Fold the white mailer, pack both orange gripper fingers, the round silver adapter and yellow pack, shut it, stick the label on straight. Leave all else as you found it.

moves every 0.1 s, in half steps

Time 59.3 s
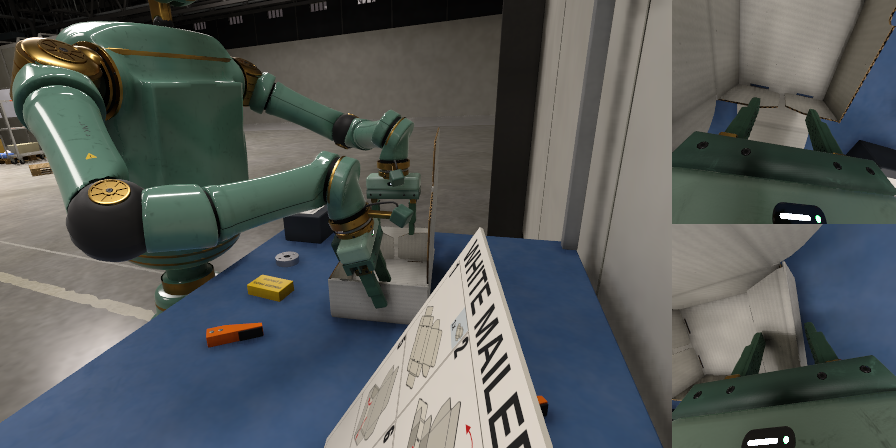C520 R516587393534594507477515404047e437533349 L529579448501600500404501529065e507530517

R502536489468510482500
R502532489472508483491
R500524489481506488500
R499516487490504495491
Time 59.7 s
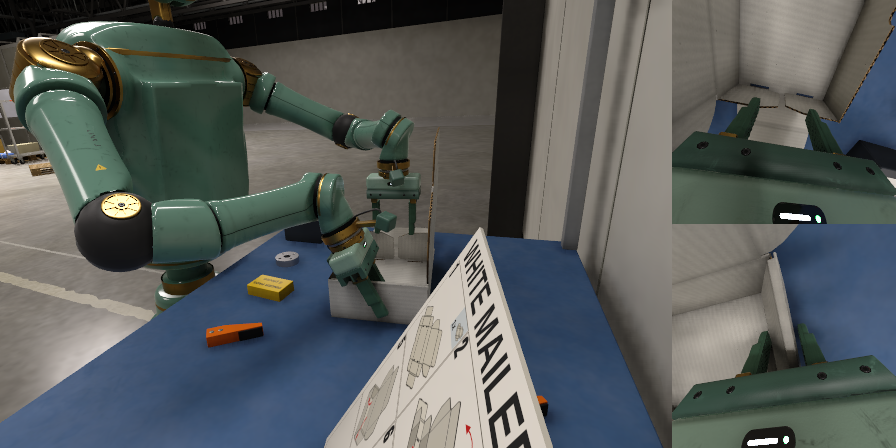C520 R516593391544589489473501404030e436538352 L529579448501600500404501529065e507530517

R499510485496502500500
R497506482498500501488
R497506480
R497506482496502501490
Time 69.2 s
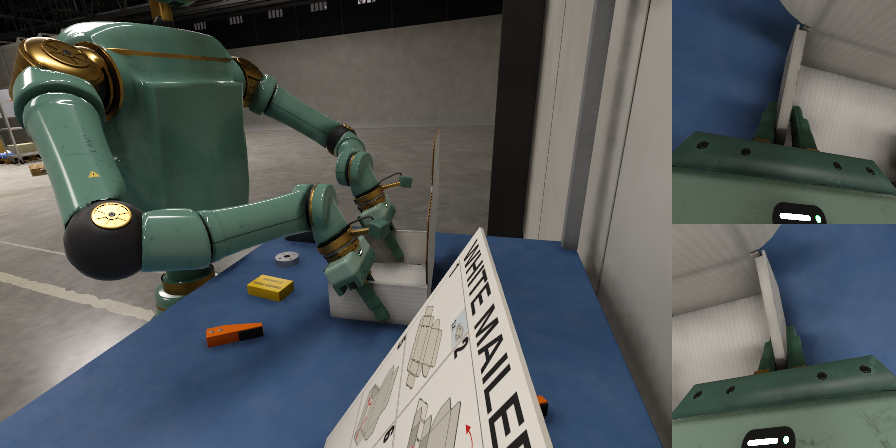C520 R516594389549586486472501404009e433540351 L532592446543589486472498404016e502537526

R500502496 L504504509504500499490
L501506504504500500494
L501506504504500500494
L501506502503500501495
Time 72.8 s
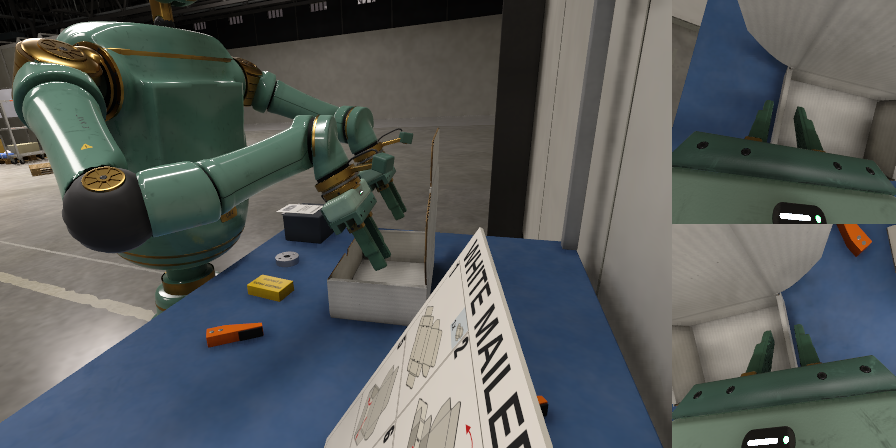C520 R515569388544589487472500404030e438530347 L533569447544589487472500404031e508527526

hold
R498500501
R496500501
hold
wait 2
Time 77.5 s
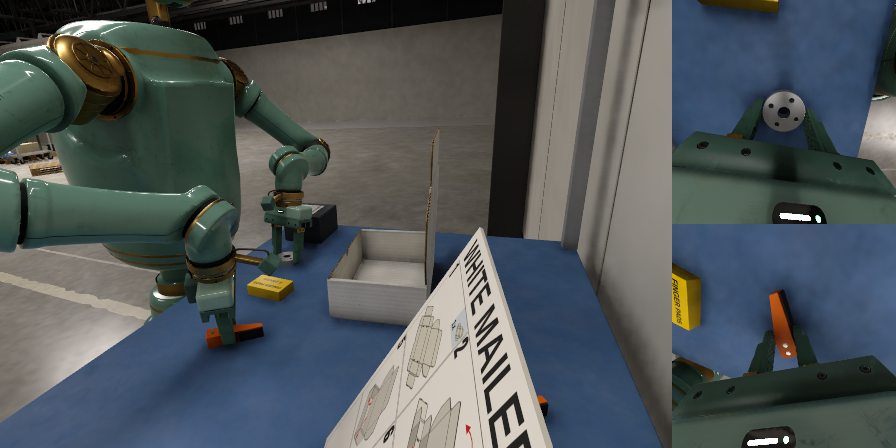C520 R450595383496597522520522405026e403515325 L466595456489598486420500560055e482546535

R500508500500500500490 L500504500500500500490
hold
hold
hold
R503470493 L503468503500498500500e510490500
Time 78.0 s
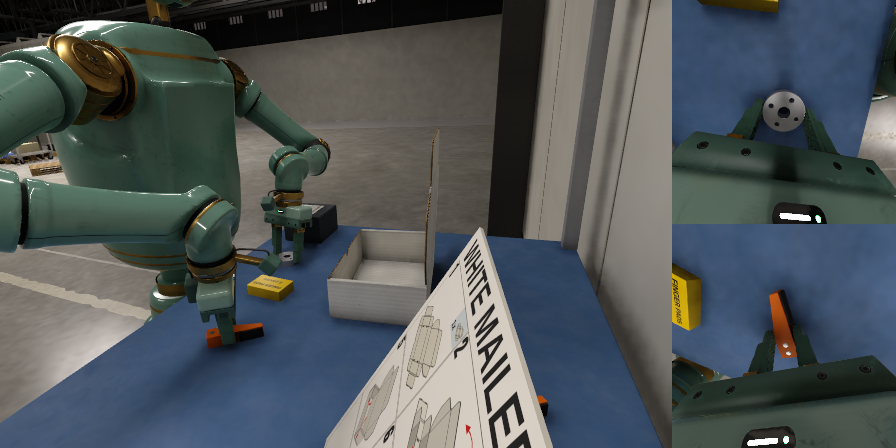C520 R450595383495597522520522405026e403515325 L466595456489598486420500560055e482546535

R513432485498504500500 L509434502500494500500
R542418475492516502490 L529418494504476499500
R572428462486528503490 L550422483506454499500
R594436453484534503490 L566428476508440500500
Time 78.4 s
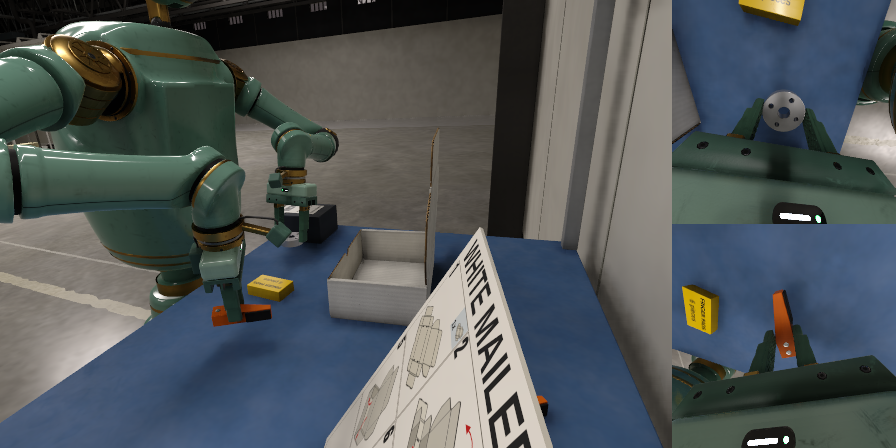C520 R458581377497599517510517402025e405511324 L471581454493599486411500545055e490538532

R603438447482538502500 L574432472508432500500
R603440447482540500500 L575442470506430499500e536440468
R598444451481538498500 L577452469505430497500e526448470
R580454461485532497500 L585470468503430497500e520460469
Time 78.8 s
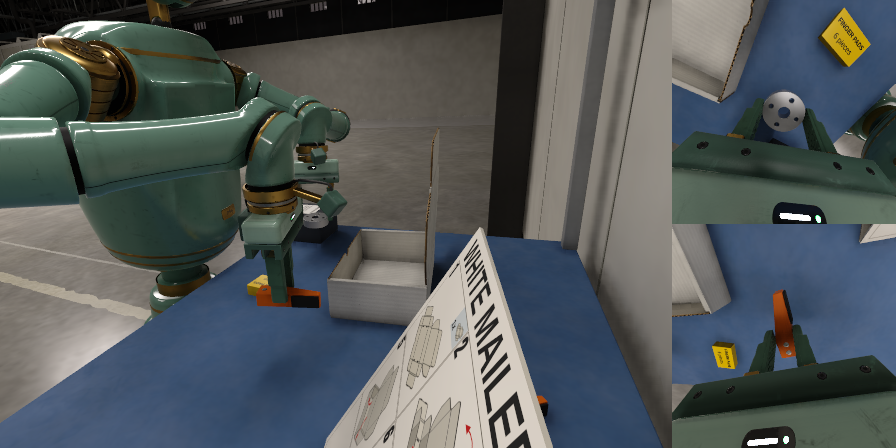C520 R480568367499600505482505402025e418512326 L487569448499599489400499496055e498524525

R559464471489524498500 L593486464501428496500e513472467
R531482483494512499500 L593498464499428496500
R511492494 L596500463499428494500
L595504464499430494500
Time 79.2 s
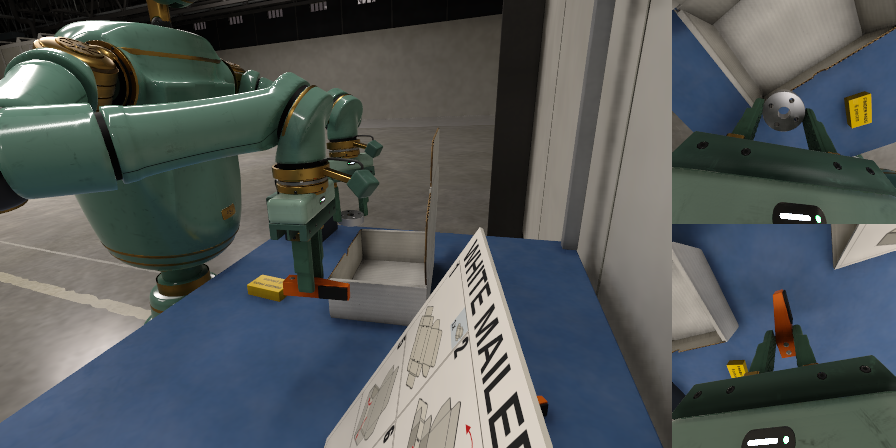C520 R488564363499600500471500404025e425511328 L505567442505599491413500451055e501519517

L593506464497432495500
L593512464494430493500
L591514466494430491500
L576512472494444493500
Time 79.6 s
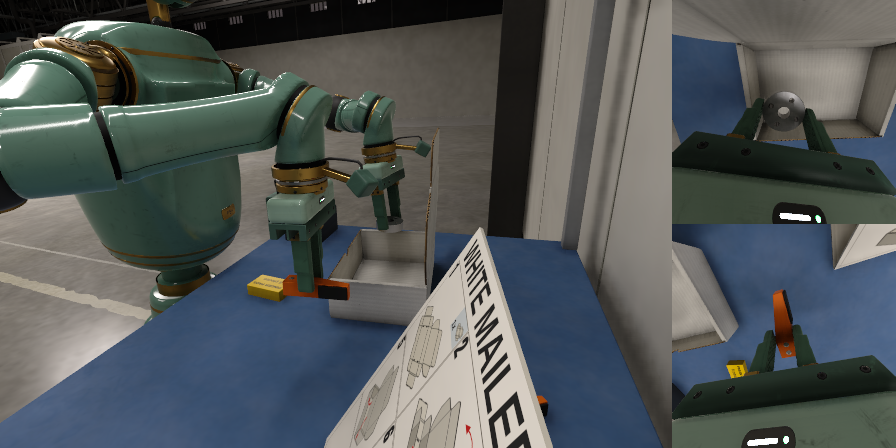C520 R488564363500600500471500404025e425511328 L527569433513599494454501411055e500517506

L553508481495460495500
L527504490497478495500
L508502498
hold
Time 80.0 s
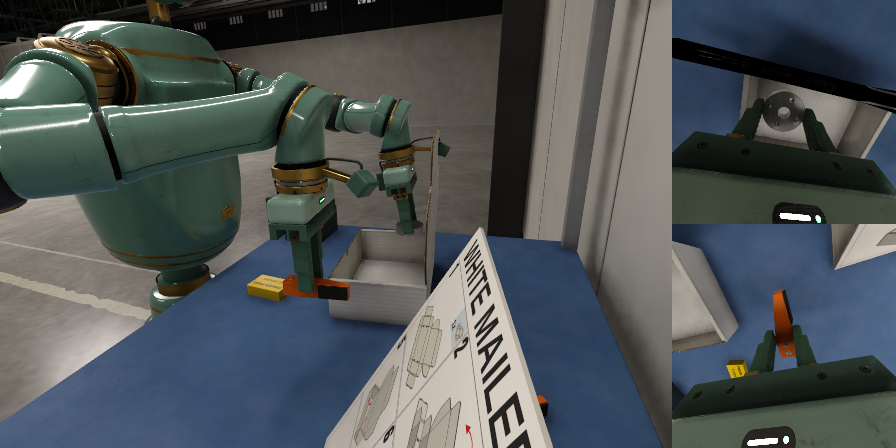C520 R488564363500600500471500404025e425511328 L534570430517598495472500404055e499516501

hold
L500532500
L500564502
L500586502
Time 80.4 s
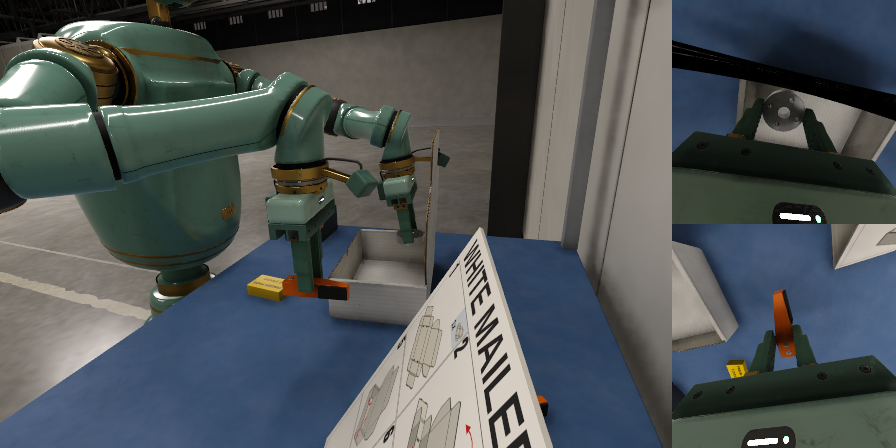C520 R488564363500600500471500404025e425511328 L534577430517598495471500404055e498520500

L501588504
L498576502
L498556502
L500530502
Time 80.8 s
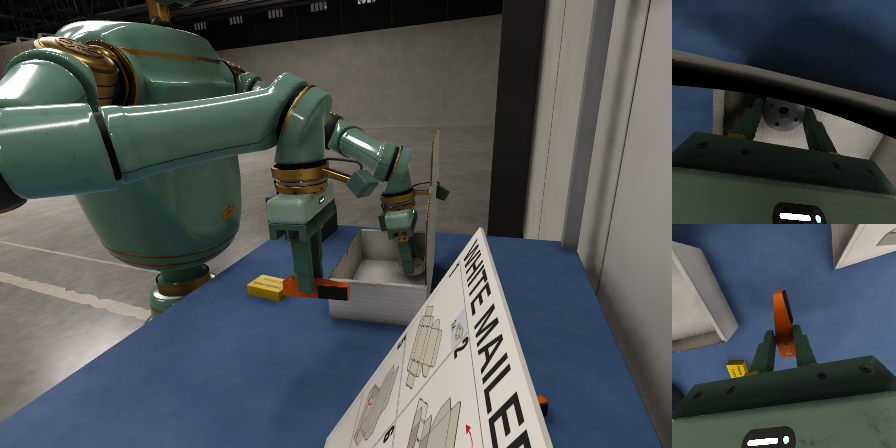C520 R488564363500600500471500404025e425511328 L535593431517598495471500404055e494527498

L500512500500500500510
L498504502500500500509
hold
hold
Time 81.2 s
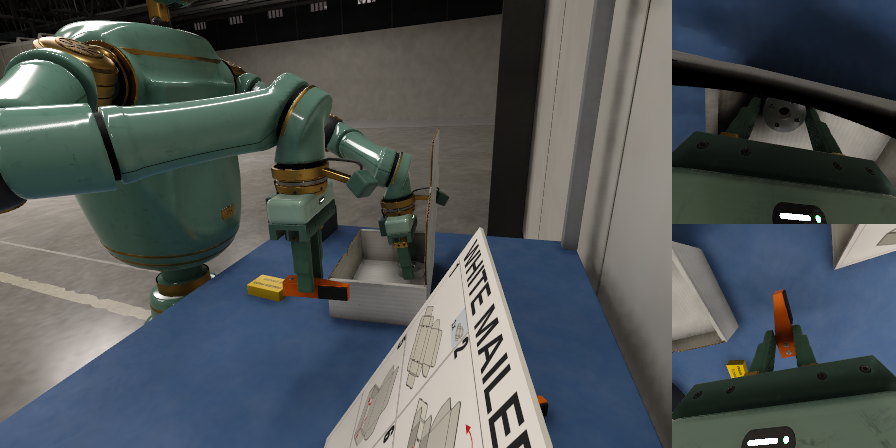C520 R488564363500600500471500404025e425511328 L535595431517598495471500404064e494528498

hold
hold
L500458500
L500414500
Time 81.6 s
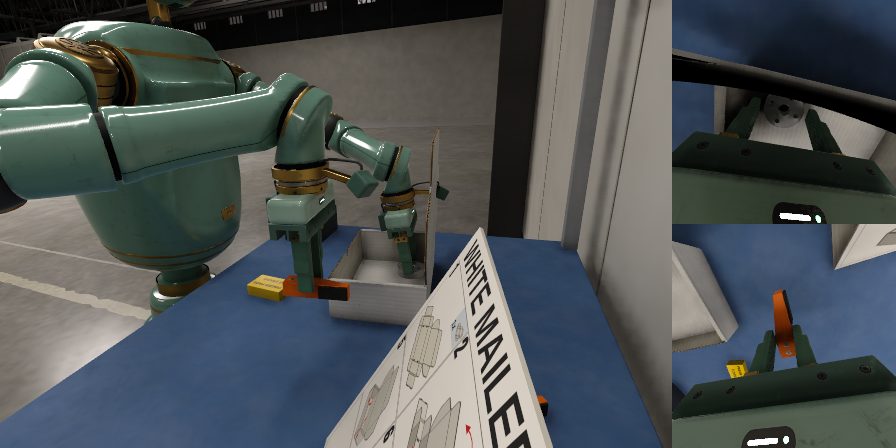C520 R488564363500600500471500404025e425511328 L535589431517598495471500404064e495527498

L500388500
L492384500500506502500
L464412495503526503500
R503500505 L431446492505548505540
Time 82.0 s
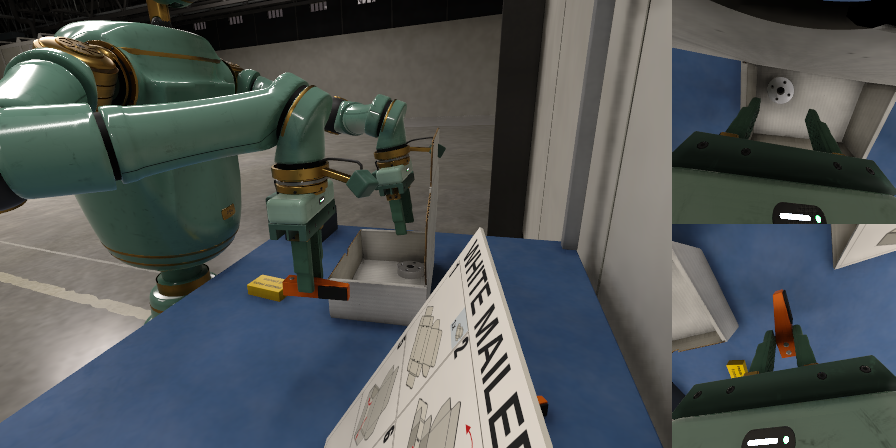C520 R488564363500600500471500404025e425511328 L530569430515599493460500409064e499518502

R522506534 L404476492505566505540
R543512569 L392488490505576505531
R561516593 L390496491506580507500
R569518604 L390498491504580507500
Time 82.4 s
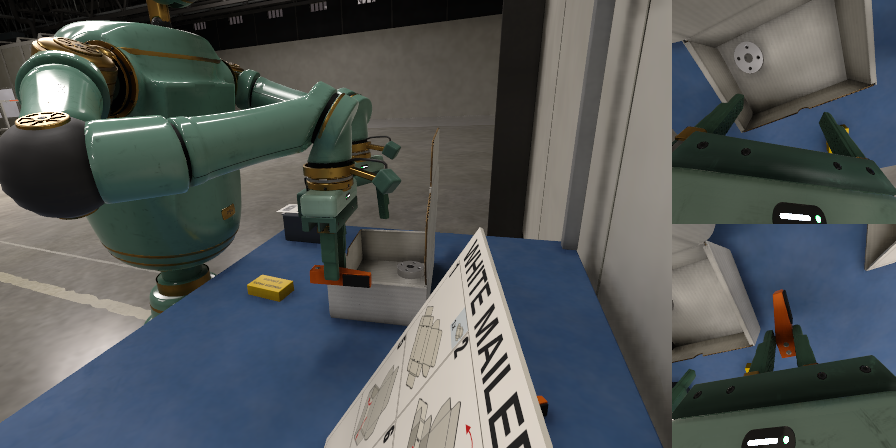C520 R498567378499600500471499404025e437515334 L508567428508599491418501443107e499519505

R570518608 L387498489501580506500
R568518606 L385500490499580504500
R556514588 L387510489498580502500
R540510565 L390522491497580503500e478542482
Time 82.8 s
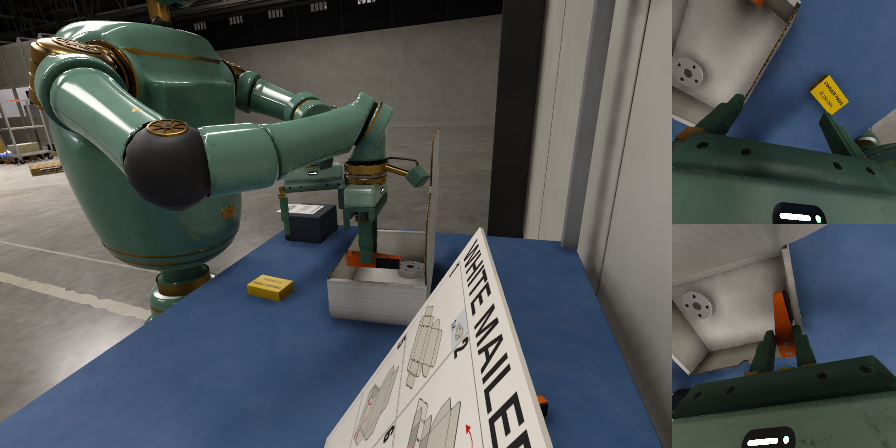C520 R511571398499600500471499404025e455519349 L484568425500599488400500498107e497523503

R521504532 L396532489495578503500e468556484
R506500511 L399540489492576502500
L418536491492562502500
R498500500 L440526494494544501500
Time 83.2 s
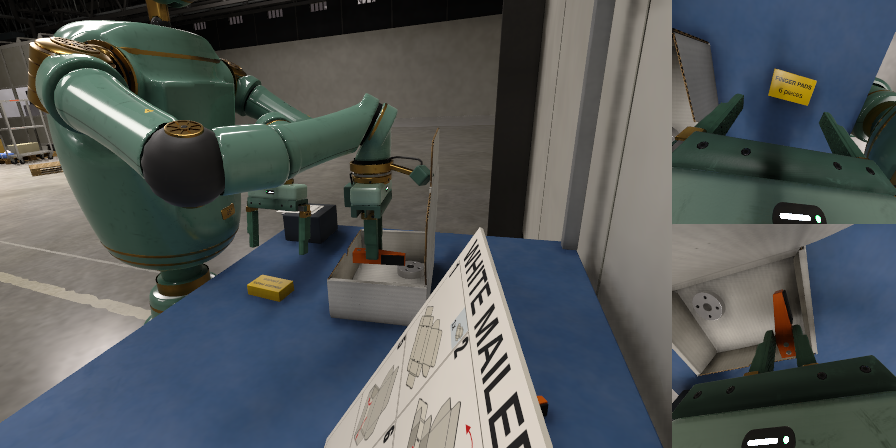C520 R512571400500600500471500404025e458520353 L466576423492599485411500546107e491534500

L469514498498524500500
hold
hold
hold
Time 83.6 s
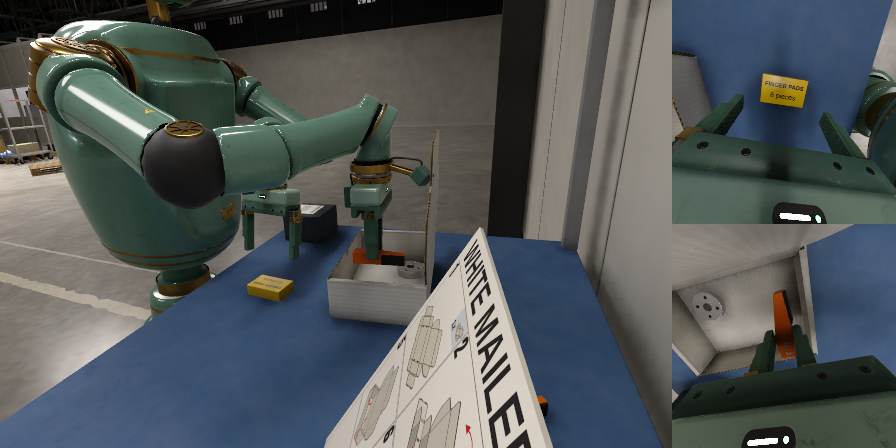C520 R513571401500600500471500404025e458520353 L463577423491598485415500553107e489536499

R500530500 L495522497500496500500
R500564500 L492548491500492500500
R500586498 L492564490500492500500e467546501
R500588498 L494566491e464546504
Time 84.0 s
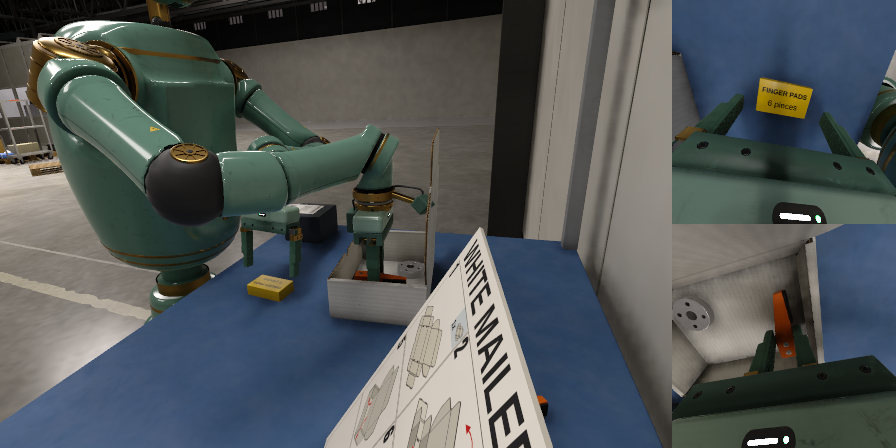C520 R513585400499600500471500404025e457526355 L462588421491599485413499549107e485541499

R500576500 L495558495e471534506
R500556500 L497542497498498498460
R500532498 L498524498498498498460
R498514500500500498510 L498510500500500500460
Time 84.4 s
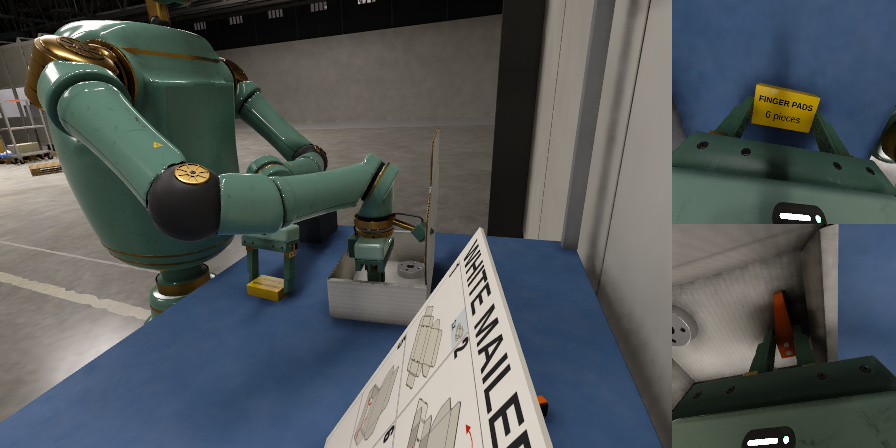C520 R513594400500600500471500404025e455532357 L462595421492598484412500548078e481546500

R498512500498500500509 L500506500500500500490
L500506500500500500490
L500506502500500500490
hold
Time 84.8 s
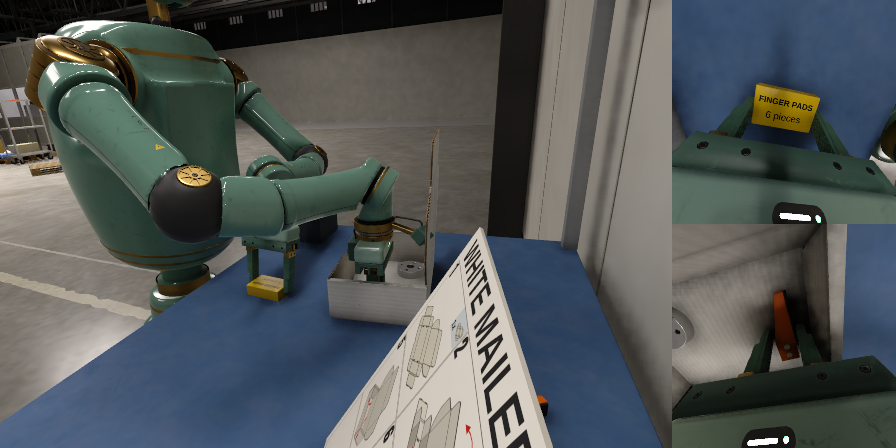C520 R513595400500600500472500404034e455533358 L461595421491598484412500548077e481547500

hold
hold
R500458500 L503468503500498500500
R500416500 L509432506502492500500
R500390500 L526414509504472499500
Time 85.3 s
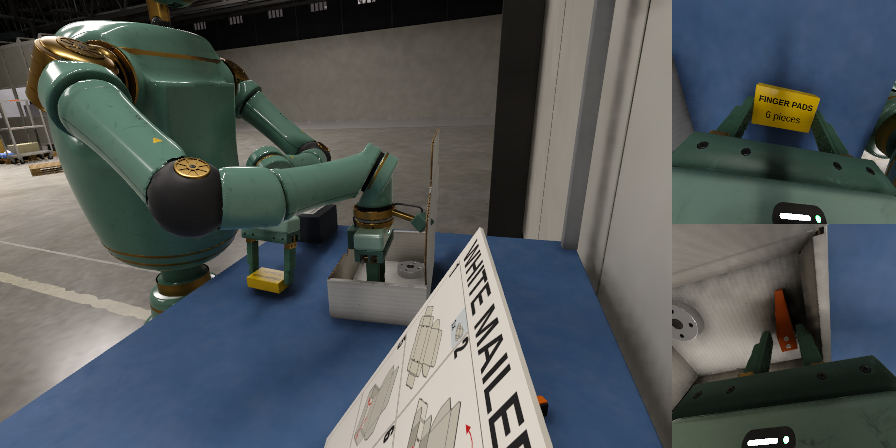C520 R513587400500600499472500404034e456529356 L463588421492598484411500546077e484543500

R496388493500498500500 L545420511506450501500
R489416466499494496500 L560424512508434500500
R478452433496488491518e458480446 L566430513508426500500
R468486405493484487500e429500435 L570444512506424499500
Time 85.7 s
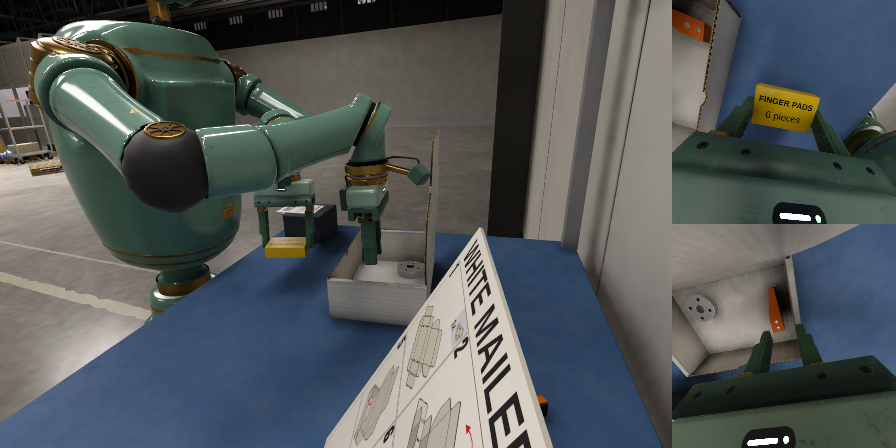C520 R512571395503600499475500403034e453520347 L472574424498599486401499511077e493530500

R467502391491480486500e415504434 L576456512504424499500
R484508387490478484500 L585476515503424497500
R509510390488478482500 L592492517502424498500e514476519
R534512393486478483500 L594500517499426496500e510486518
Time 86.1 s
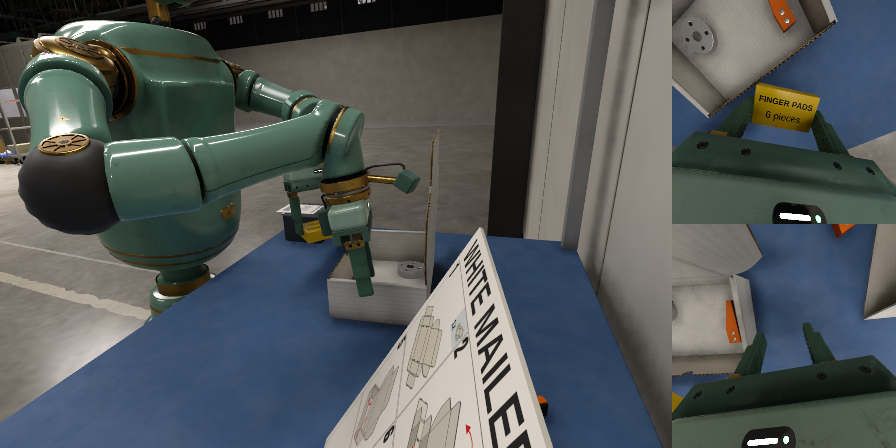C520 R508571370517598493491495401052e437521336 L491567427506599490413500450077e498521503

R553514393486478483500 L594504517499426494500e508488517
R567514400486478483500 L592510517497426495500
R575512409486480483500 L589514516494428493500
R588512422486482484500 L573514515495440495500
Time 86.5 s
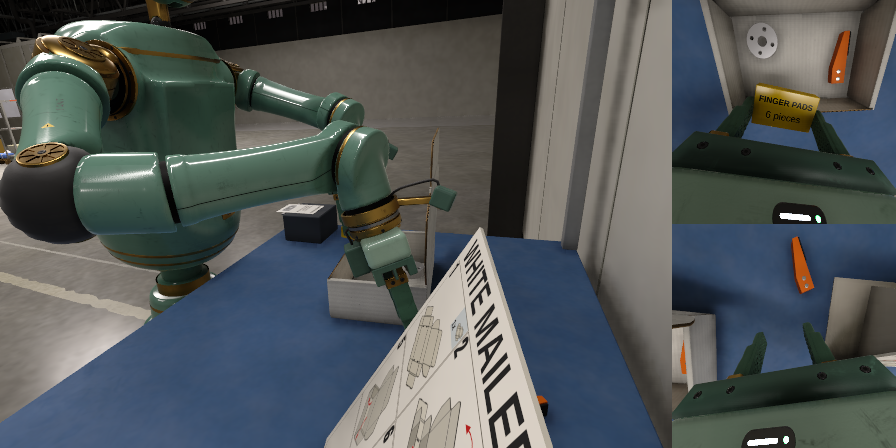C520 R522574349530595488506486401052e435522336 L511569430514599494453501412077e499519506

R594510433489484486500 L551510510497458495500
R579508450489488488500 L526506505497478497500
R558504465492492490500
R531500483
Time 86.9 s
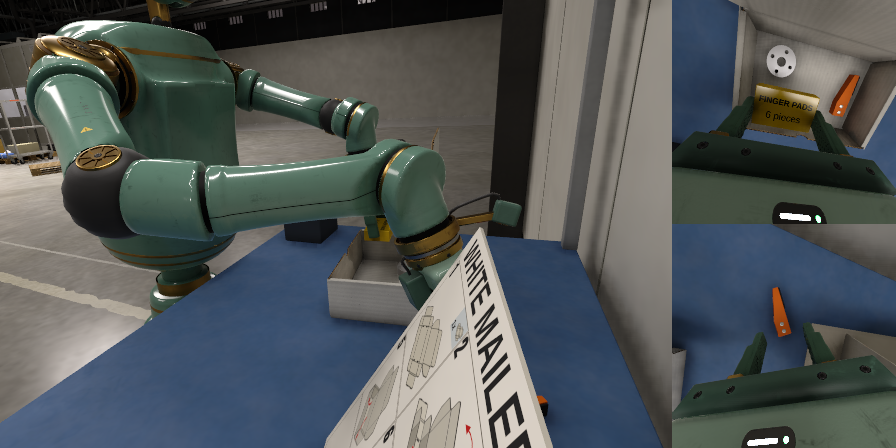C520 R538577337539591485514478403052e444524342 L518571432517598495471500404077e500519506

R511498496497498497500 L498498500500500500500
hold
hold
hold
hold
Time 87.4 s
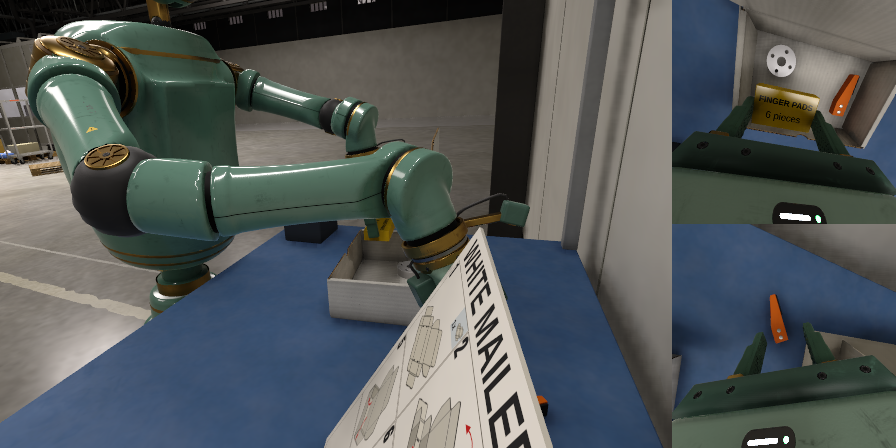C520 R540577336540590484514477404052e445524342 L518571432517598495471500404077e500519506

R500498502
L498498500
R500498502
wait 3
R503522503 L498530502
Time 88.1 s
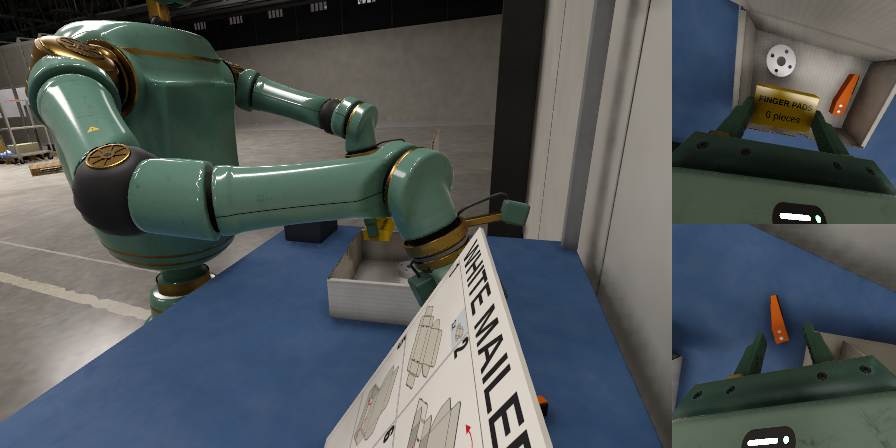C520 R540577336540590484514477404052e445524343 L518571432517598495471500404077e500519506

R505546505 L497564503
R509564502 L496586501
R512566498 L496588501
R510556498 L497576503
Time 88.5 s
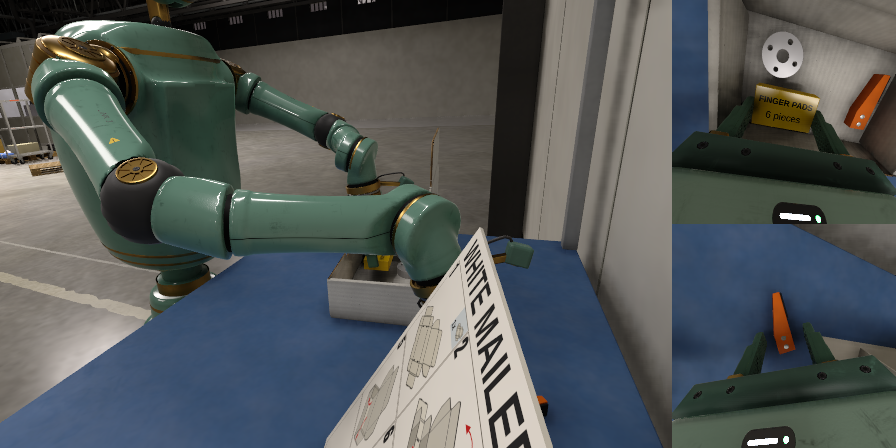C520 R542590337540590485514477404052e448528347 L517589432516599495471500404077e496528506

R508540498500500500460 L498556502
R504522499500500500460 L498530500
R500512500500500500469 L498512500500500500510
L498508500502500502509
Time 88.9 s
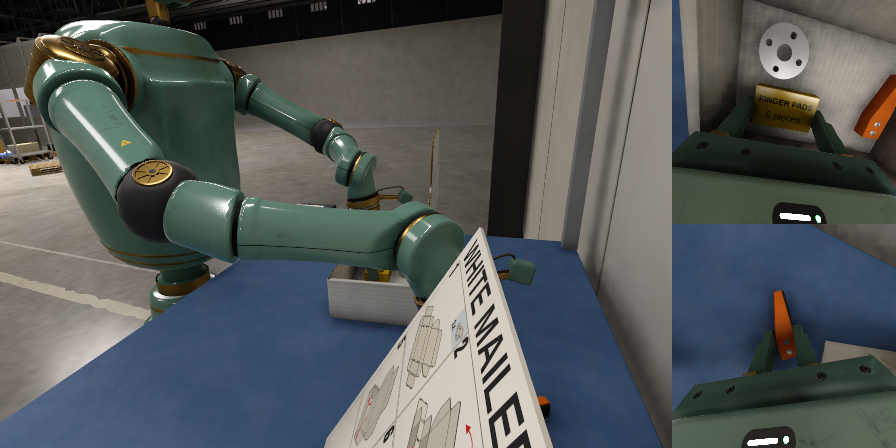C520 R543593337540590485514477404026e450529351 L517594432517598494471500404077e493531505

hold
hold
hold
L500504500500500500500
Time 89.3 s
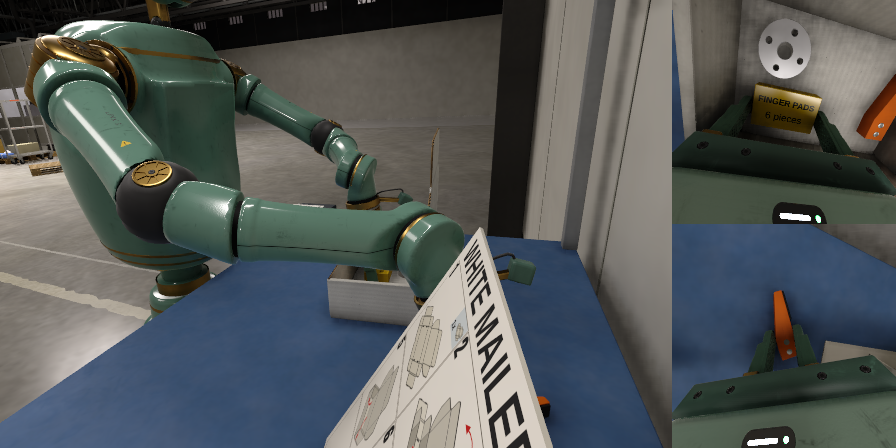C520 R543593337540590484514477404026e450530350 L517595432516599495471500404086e493532505

hold
hold
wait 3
L502500498
hold
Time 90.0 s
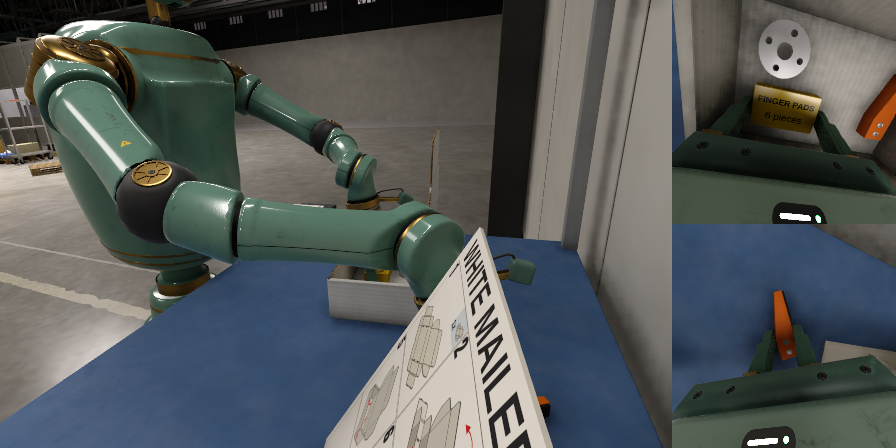C520 R543593337540590484514477404026e450530350 L517595432517598495471500404086e493532505

L502500500
hold
hold
R498512500500500500512
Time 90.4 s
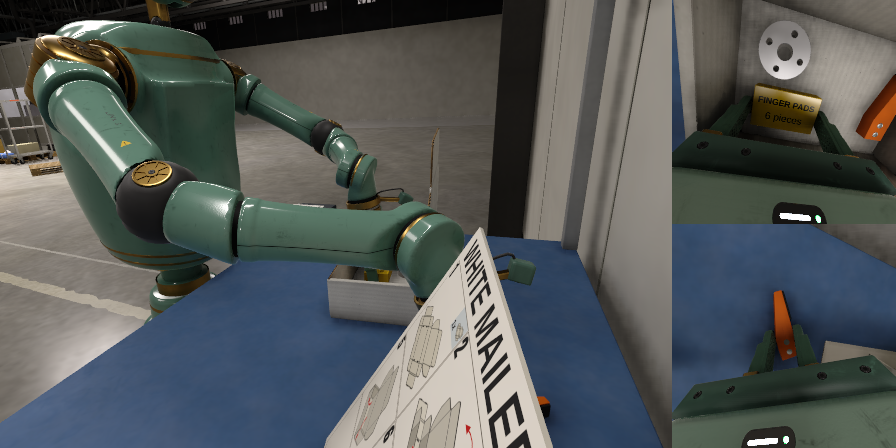C520 R543593337540590484514477404026e450530350 L517595432517598495471500404086e493532505

hold
hold
hold
hold
hold
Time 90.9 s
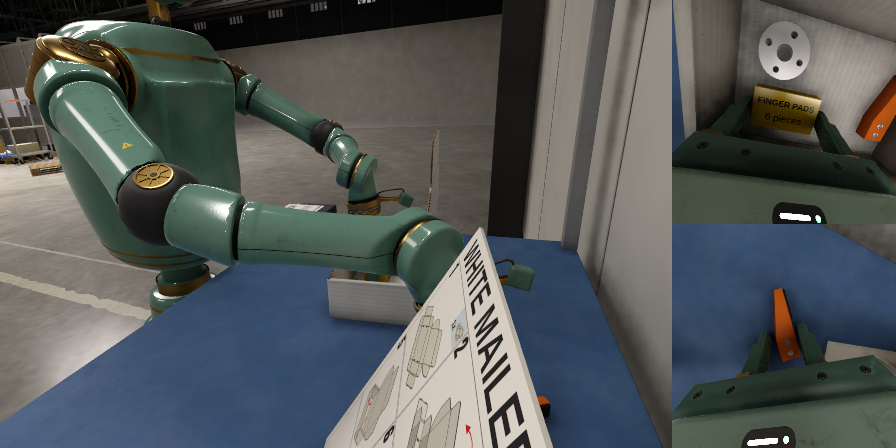C520 R543595337540590484514477404038e450530351 L518595432517598495471500404086e493532505

R498498500500500500462
hold
hold
hold
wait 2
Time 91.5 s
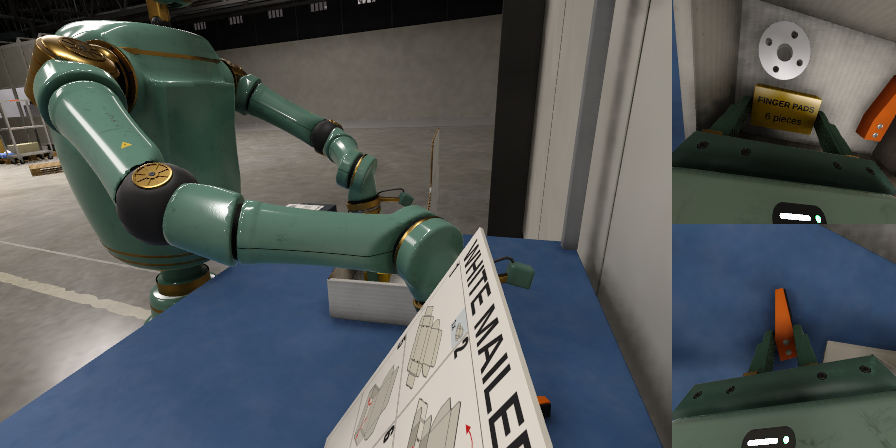C520 R543595337540590485514477404026e450530350 L518595432517598495471500404086e493532505

R490462502 L500460500
R477424509 L500418500
R457404521504504499500 L500390500
R438410536506508501500e445470444 L500384502500504500500
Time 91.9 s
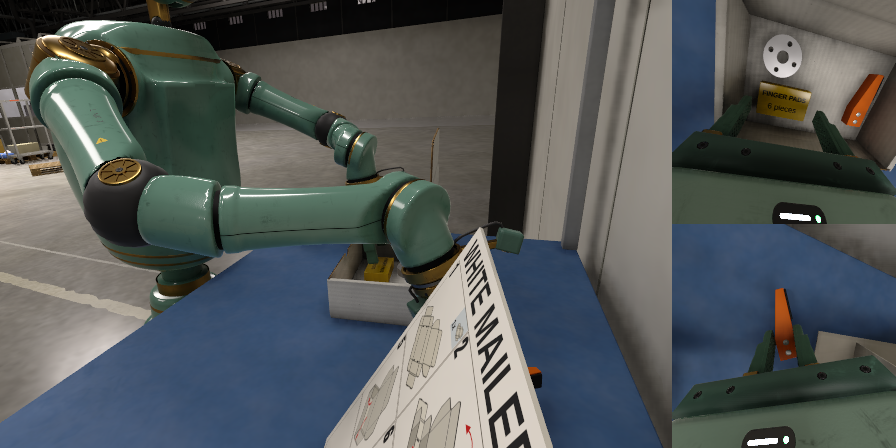C520 R538582339540590484513478403026e444527343 L518581432517598494471499404086e497525507

R416432548508512500500e435472444 L511390512500522502500
R404456559510516500500 L520406524500542502460
R401470574510518500500 L528414535500560502460
R408478587511518502500 L533422540500572502476
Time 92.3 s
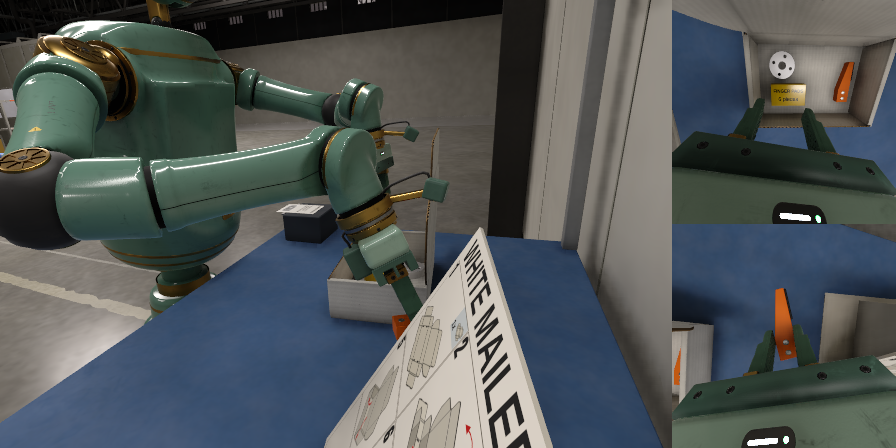C520 R522572348540590485504482402026e430522333 L520563435515598491452499412053e502515513

R419486599513520501500 L536426544499576504500
R429490607513520501500 L536428544499576504500e505482534
R446492612513520501500 L539430541498574502500
R467496615510520500500 L545432538498576500500
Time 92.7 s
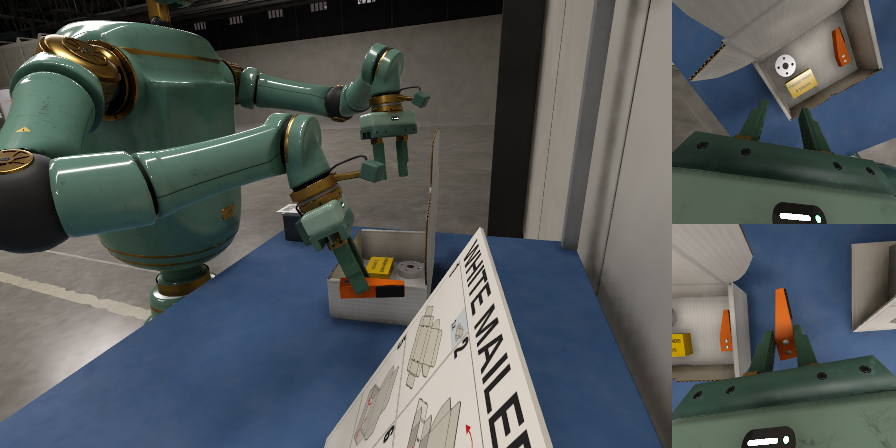C520 R505569372538592487488491401026e428523333 L529545445505599484410497456044e503511520

R503500618508516500500 L556434535493576497500
R534502620508514500500 L566442531491574498500
R552502620508512500500 L575458525491568496500
R552504618508512498500 L575478517493560495500
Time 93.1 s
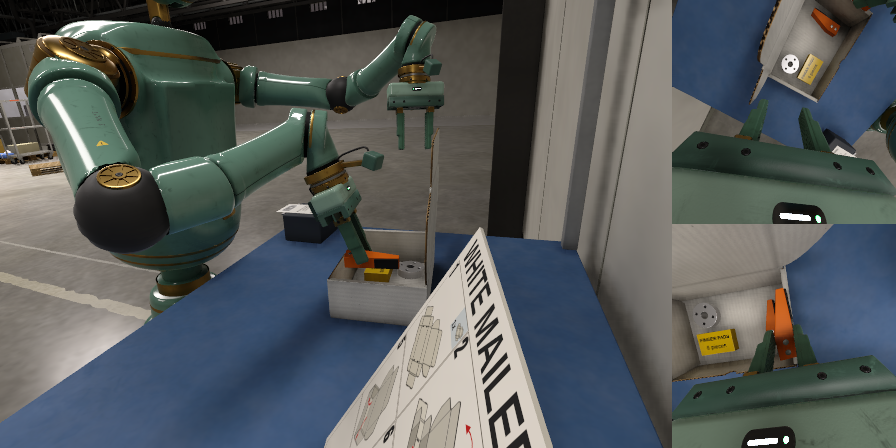C520 R510569397536593489477497403026e446530346 L542533452496597478400498509044e504505518

R541502596506510499500 L563504507495540495500
R529500569504508499500 L549522500497522497500
R514498536 L526522497
L510508498
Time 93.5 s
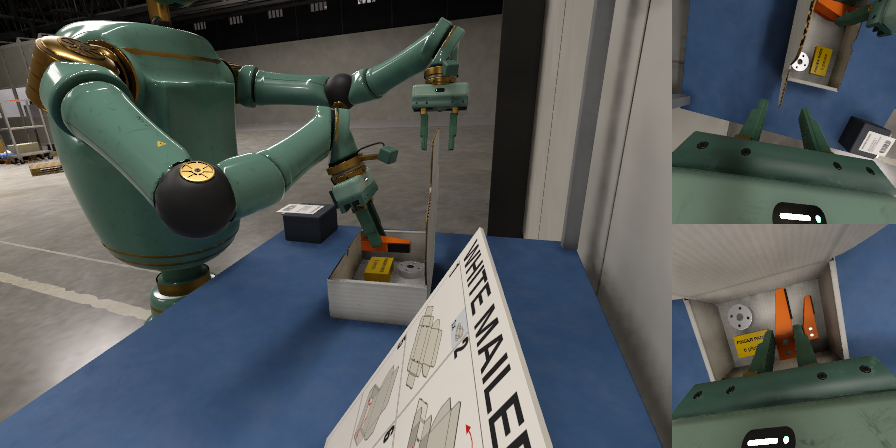C520 R516570412535593489471499404026e456531359 L553536453492597477404499529044e504504510

R498498500
L498500498500500498500
R500500500
hold
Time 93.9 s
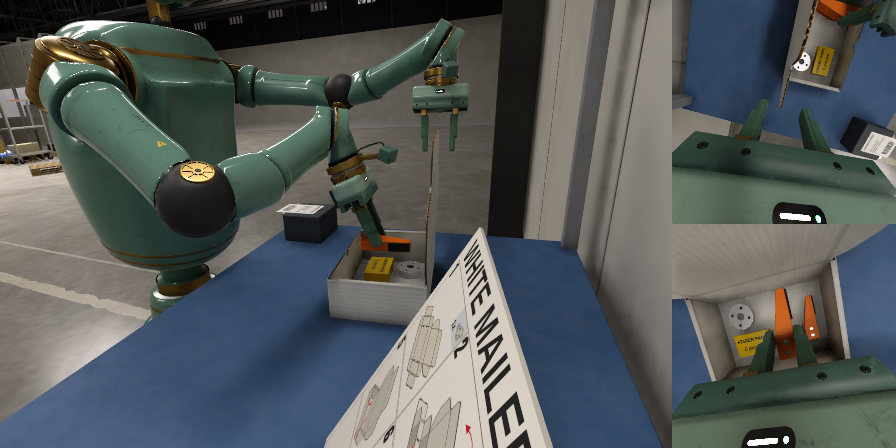C520 R516570412535593489471500404026e456532359 L553536452493597477404500529044e504504510

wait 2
L498498500
R498498498
hold
L498498500
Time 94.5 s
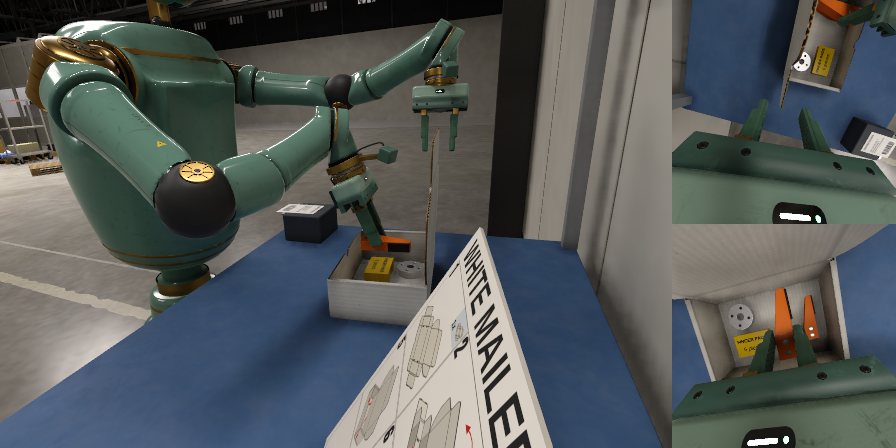C520 R516570412535593489471500404026e456531359 L553536452493597477404500529044e504504510

hold
hold
R498532498
R498566498
R496588499 L498500500
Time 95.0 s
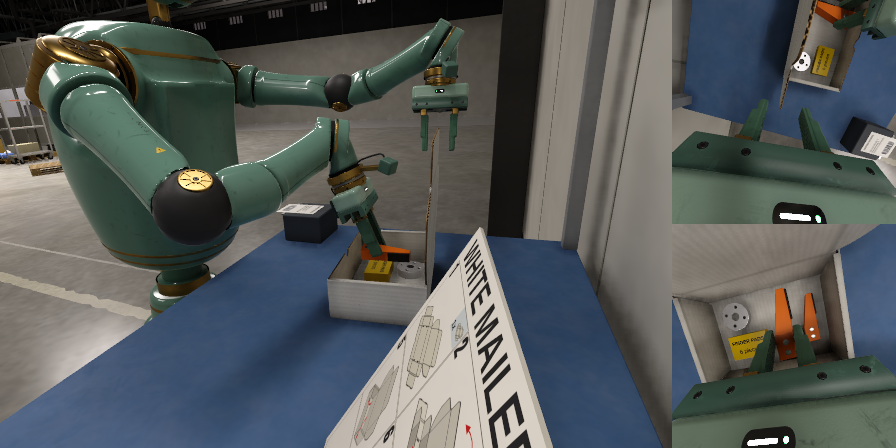C520 R516577411535593489471500404026e454535359 L553536452493597477404500529044e504504510

R496588499
R496576499
R496554499
R498530500
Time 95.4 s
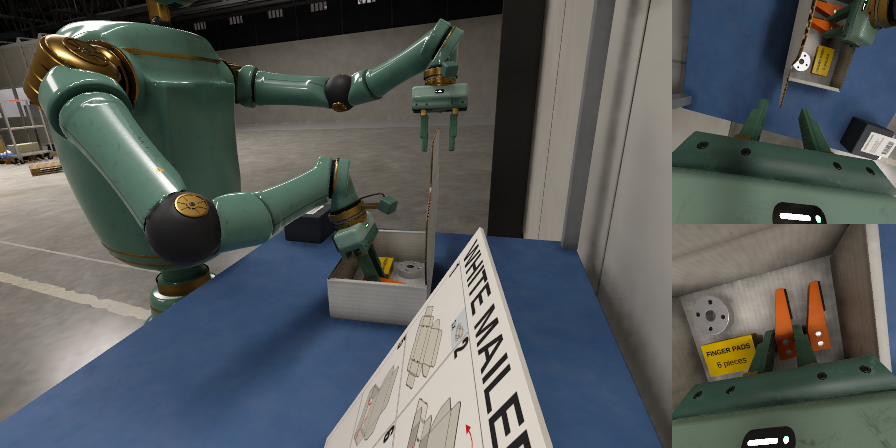C520 R516591411535593489471500404026e450541361 L553536453493597477404500529044e504504510

R498514500500500498510
R498504500500500500509
R498504500
hold
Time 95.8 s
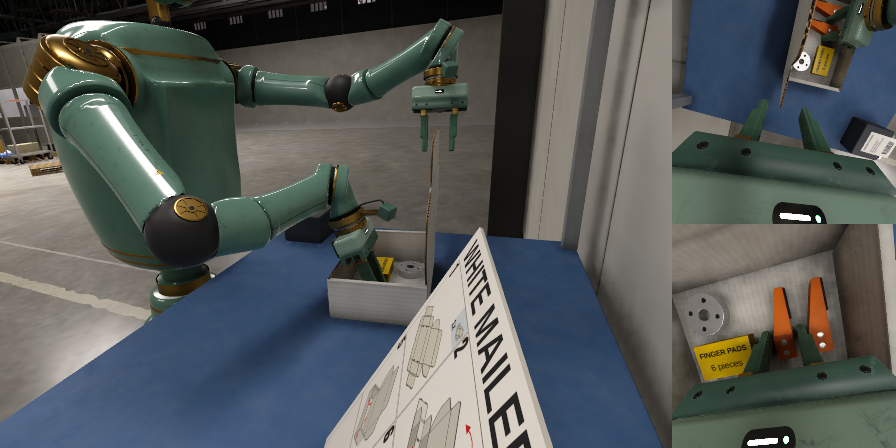C520 R515594411535593489471500404035e449542361 L553536453493597477404500529044e504504510

hold
hold
R500460500
R500418500
R500392500
